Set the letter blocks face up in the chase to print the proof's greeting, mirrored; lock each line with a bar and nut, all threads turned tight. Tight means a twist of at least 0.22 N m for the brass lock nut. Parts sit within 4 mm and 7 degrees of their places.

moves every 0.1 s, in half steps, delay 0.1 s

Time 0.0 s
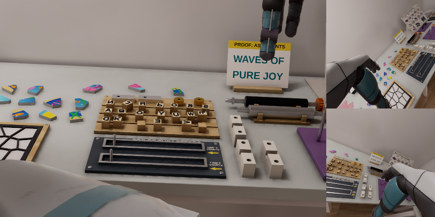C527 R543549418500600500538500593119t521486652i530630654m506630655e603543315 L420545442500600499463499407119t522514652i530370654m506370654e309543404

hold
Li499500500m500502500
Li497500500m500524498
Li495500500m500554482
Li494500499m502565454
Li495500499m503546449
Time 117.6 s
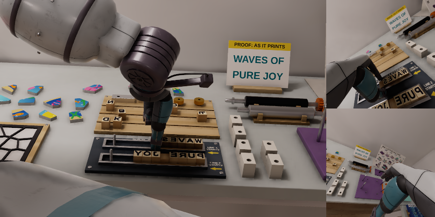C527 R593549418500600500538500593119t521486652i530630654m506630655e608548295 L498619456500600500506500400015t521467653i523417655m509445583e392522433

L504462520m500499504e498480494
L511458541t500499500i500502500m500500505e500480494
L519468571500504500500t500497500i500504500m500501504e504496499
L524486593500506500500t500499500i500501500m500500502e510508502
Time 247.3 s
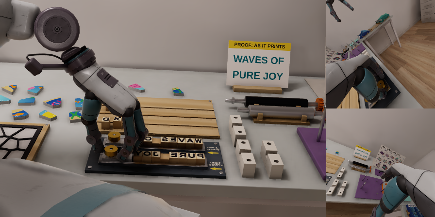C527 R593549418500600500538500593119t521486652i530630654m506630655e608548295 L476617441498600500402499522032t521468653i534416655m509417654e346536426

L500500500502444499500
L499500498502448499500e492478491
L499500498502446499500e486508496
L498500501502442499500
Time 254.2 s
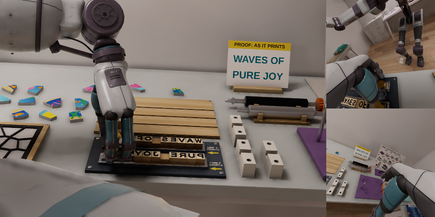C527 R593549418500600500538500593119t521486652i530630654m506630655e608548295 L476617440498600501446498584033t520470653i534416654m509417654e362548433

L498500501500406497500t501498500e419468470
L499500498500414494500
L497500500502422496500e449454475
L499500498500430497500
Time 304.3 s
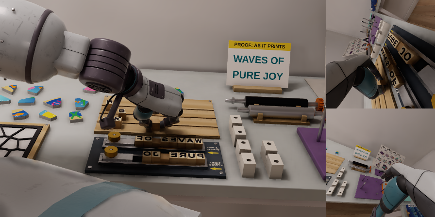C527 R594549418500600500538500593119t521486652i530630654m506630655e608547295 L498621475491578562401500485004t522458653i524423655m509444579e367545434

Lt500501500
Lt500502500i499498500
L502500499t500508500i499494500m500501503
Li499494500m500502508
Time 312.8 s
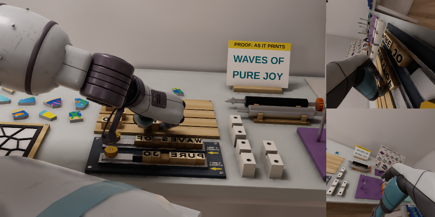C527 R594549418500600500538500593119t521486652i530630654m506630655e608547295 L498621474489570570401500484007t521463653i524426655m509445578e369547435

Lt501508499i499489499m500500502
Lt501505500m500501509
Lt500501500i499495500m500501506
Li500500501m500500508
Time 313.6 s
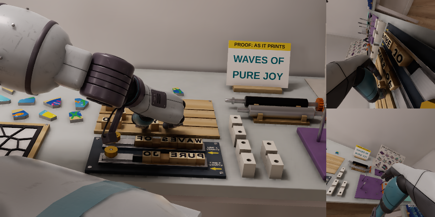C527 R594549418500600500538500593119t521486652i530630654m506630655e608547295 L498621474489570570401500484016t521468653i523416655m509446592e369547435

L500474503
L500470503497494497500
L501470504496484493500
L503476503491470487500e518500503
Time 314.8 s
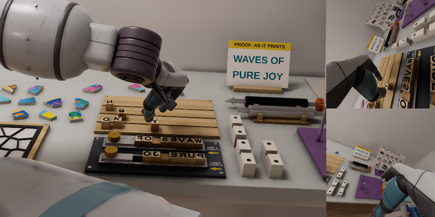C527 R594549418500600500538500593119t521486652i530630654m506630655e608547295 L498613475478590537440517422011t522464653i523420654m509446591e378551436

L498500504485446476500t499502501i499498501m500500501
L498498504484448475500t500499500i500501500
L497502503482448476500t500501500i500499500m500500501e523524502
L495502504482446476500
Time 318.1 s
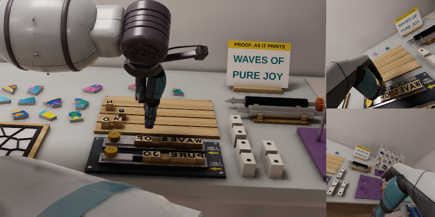C527 R594549418500600500538500593119t521486652i530630654m506630655e608547295 L494610462501600501514501401005t522460653i523423655m509446583e382561437

L480508415498510501500e485508497
L485514434m500498498e489508499
L491516455e497498500
L495512473498502501500e503486500
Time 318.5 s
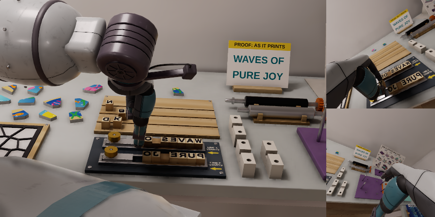C527 R594549418500600500538500593119t521486652i530630654m506630655e608547295 L489611443501600501507501400006t521460653i523423655m509445579e378563436

L498506486e498478501
Le498478501
hold
hold
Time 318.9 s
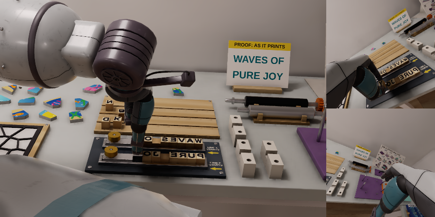C527 R594549418500600500538500593119t521486652i530630654m506630655e608547295 L489612441500600501506501400006t522460653i523423655m509444578e378559436

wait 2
L500504500498500501500
L500508500497498500500
L500510500
L500508500
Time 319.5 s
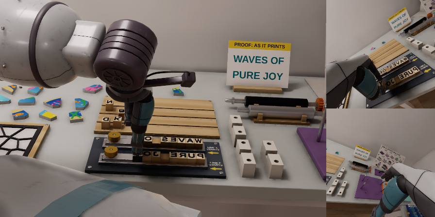C527 R594549418500600500538500593119t521486652i530630654m506630655e608547295 L489613440500600500506500400006t521460653i523423655m509444578e378559436

L502508499
L502508499
L503510500
L501510502
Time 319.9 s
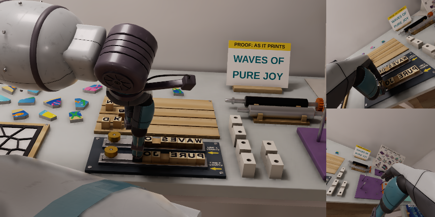C527 R594549418500600500538500593119t521486652i530630654m506630655e608547295 L489615440500600499507499400006t522460653i523423655m509444578e378560436

L500510500
L500510500
L500510500
L500510500
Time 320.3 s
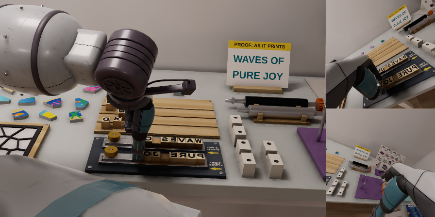C527 R594549418500600500538500593119t521486652i530630654m506630655e608547295 L489617440500600499507499400006t521460653i523423655m509444578e378562436

L500508500
L500506500
hold
hold
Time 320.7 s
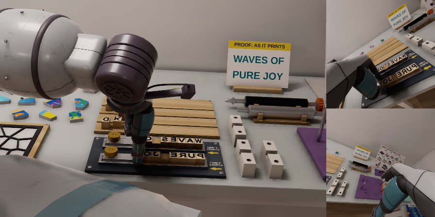C527 R594549418500600500538500593119t521486652i530630654m506630655e608547295 L489619440500600499507499400006t521460653i523423655m509444578e378563436

hold
Lt501494499i501505499
Lt500501500i500501500
Li500499500
hold
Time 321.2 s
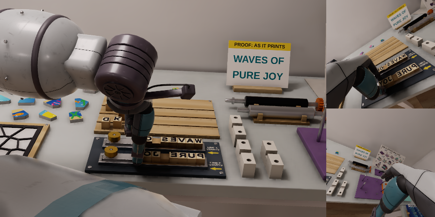C527 R594549418500600500538500593119t521486652i530630654m506630655e608547295 L489619440500600499507499400007t521461653i523422655m509444578e378563436

Lt500500499i500499500
Lt500501500i500499500
Lt500504500i499496500
hold
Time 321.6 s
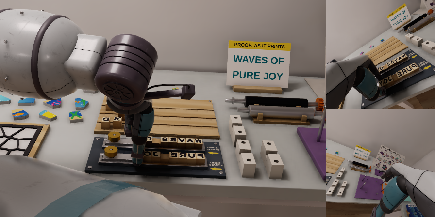C527 R594549418500600500538500593119t521486652i530630654m506630655e608547295 L489619440500600499507499400009t521462653i523421655m509444578e378563436

Lt500503500m500501504
Lt500502500m500502508
L500496500m500502509
L500488500501500502500m500500508e504486502
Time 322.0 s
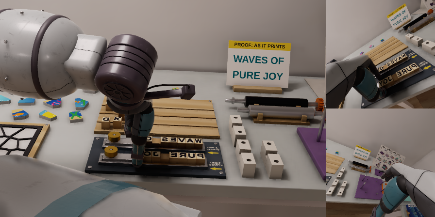C527 R594549418500600500538500593119t521486652i530630654m506630655e608547295 L489619440500600499507499400014t521466653i523417655m509446583e378563436

L500476500m500499506e504480502
L502468499m500500503e504480502
L502470499m500500503e498484501
L500480500
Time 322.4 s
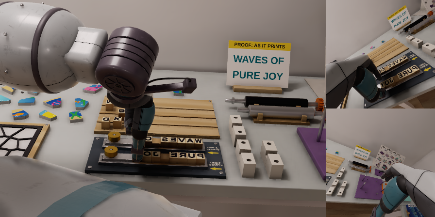C527 R594549418500600500538500593119t521486652i530630654m506630655e608547295 L489615440500600500507500400015t521467653i523417655m509446591e378560436

L498488501
hold
hold
hold
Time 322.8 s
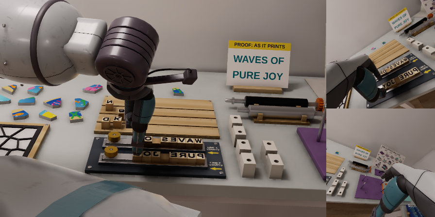C527 R594549418500600500538500593119t521486652i530630654m506630655e608547295 L489612440500600500507500400015t521467653i523417655m509446593e378558436

Lt500502501i500498501m500500501
Lt500512502i500487502m499498514
Lt500526503i504471502m498488538
Lt501534500i508466499m497455554
Lt501533497i508472497m500430543
Lt500522496i507483497m502441520
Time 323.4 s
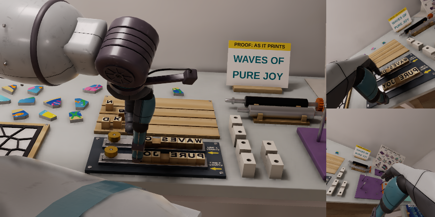C527 R594549418500600500538500593119t521486652i530630654m506630655e608547295 L489612440500600500507500400048t521486656i525394658m507440623e378558436

Lt500511497i504491498m503468502
Lm502489499
hold
Lt500498501m500501500
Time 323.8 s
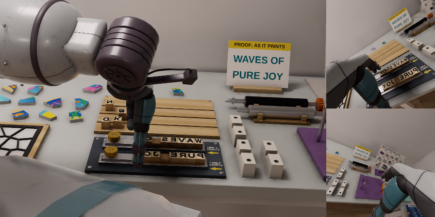C527 R594549418500600500538500593119t521486652i530630654m506630655e608547295 L489612440500600500507500400119t521513652i533371654m509372654e378558436

Lt500491502i500504501m500505500
L499498498502496499500t500488501i500507501m500508500
L496496498502492499500t500487500i500509500m500510500
L493494501500488500500t500490500i500509500m500511500e501484502
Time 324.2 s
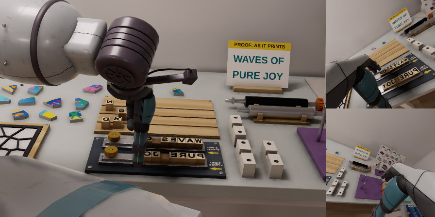C527 R594549418500600500538500593119t521486652i530630654m506630655e608547295 L489612440500600500508500400109t522505654i533375655m509375654e379558436

L490494501500484500500t500490500i500509500m500511500e504466502
L487492500500478500500t500490500i500510500m500510500e511454501
L486492499500474500500t500489500i500511500m500510500e511452501
L484490500500470500500t500489500i500511500m500511500e516450500
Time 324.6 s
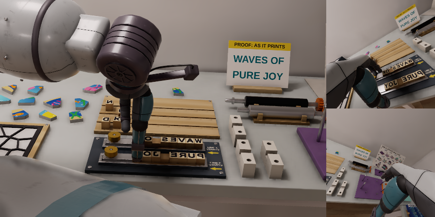C527 R594549418500600500538500593119t521486652i530630654m506630655e608547295 L487611440500600501519501402082t522491653i533388655m509389654e380553437

L482492500498468501500t500490500i500510500m500511500e517450498
L480494501498466501500t500491500i500510500m500511500e519450497
L480496501500466500500t500492500i500510500m500511500e517450496
L480500501500466500500t500492500i500511500m500511500e517458496
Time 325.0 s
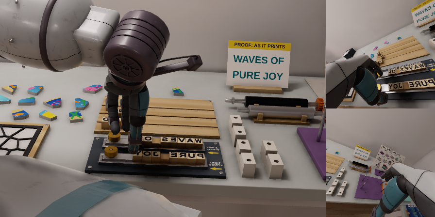C527 R594549418500600500538500593119t521486652i530630654m506630655e608547295 L483609440501600500540500408056t522479653i533402655m509403654e383543436

L480502501498466501500t500492500i500510500m500505500e515458495
Re500498500 L482508500498468501500t500498500i500505500m500505500e519462494
Re500496500 L484506500498470501500t500497500i500503500e519458494
L486508502500472500500t500498499i500502499e518460493
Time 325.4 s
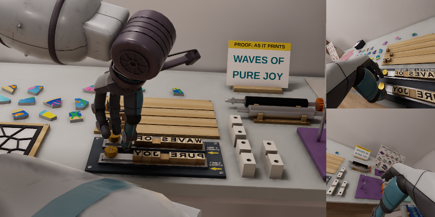C527 R594549418500600500538500593119t521486652i530630654m506630655e608547295 L480609440501600500559500419037t522470653i533413655m509413654e386534435

L487506500500476500500t500499500i500501500e515464493
L490506501500482500500e513472494
L492506499498486501500e512480495
L494502502498490501500t500499500e509478495
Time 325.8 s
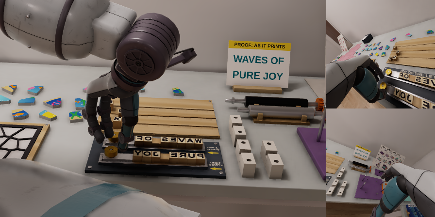C527 R594549418500600500538500593119t521486652i530630654m506630655e608547295 L477611440501600500573500431033t522469653i533415655m509415654e388528434

Lt500499500
hold
hold
hold
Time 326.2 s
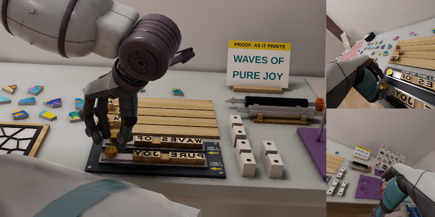C527 R594549418500600500538500593119t521486652i530630654m506630655e608546294 L476612441500600500576500435033t522469653i533415655m509416654e389525433

L500506500501500502500e506490498
L500512500e512482495
L500516500e513478494
L500516500e512484495
L499516498e507498499
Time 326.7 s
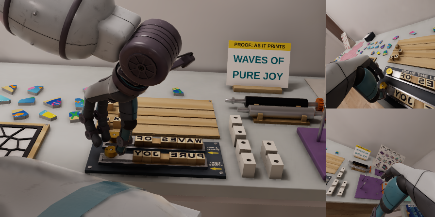C527 R594549418500600500538500593119t521486652i530630654m506630655e608547294 L476614441500600500576501436033t522469653i533415655m509416654e391522433

L500514500e501504502
L500510500e501506502
L500506500e503502500
L500502500
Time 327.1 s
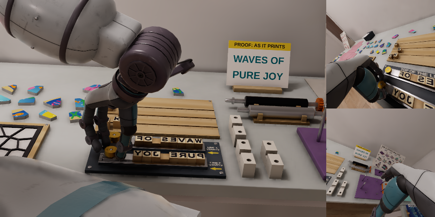C527 R594549418500600500538500593119t521486652i530630654m506630655e608547294 L476617441500600500576500435033t522469653i533415655m509416654e392522433

hold
Lt500498500i500502500m500502500
Lt500495500i500506500m500505500
hold
